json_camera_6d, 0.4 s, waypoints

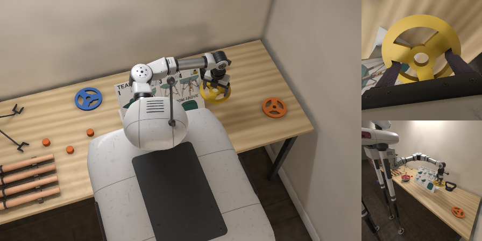R 167 -147 1869, -1 52 86, 91 36 -20, 97. Base. Camera 2395, 2 -54 -84
{"arm": {"position": [0.167, -0.147, 1.869], "rotation": [0.413, -0.776, 0.477, 0.911, 0.360, -0.203], "gripper": 0.097}, "base": [0.000, 0.000, 0.000]}

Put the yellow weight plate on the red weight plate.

{"arm": {"position": [0.091, -0.138, 1.800], "rotation": [0.432, -0.762, 0.483, 0.902, 0.374, -0.216], "gripper": 0.110}, "base": [0.000, 0.000, 0.000]}
